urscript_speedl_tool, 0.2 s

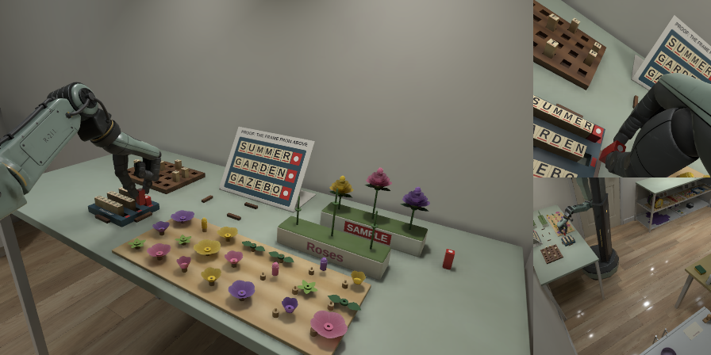R -303 364 797, 1 100 1, 68 -1 73, 2, tips 21 41 149, 21 70 150, 8 54 76, -13 52 67. Camera 445, 1 38 93, 100 -3 0

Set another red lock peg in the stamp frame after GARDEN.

speedl(in_tool([0.045, -0.024, 0.049, -0.07, -0.03, -0.42]), a=5)
rq_move(255)
set_thumb([0.000, 0.000, 0.000])
set_index([0.000, 0.000, 0.000])
set_middle([0.000, 0.000, 0.000])
set_ring([0.000, 0.000, 0.000])
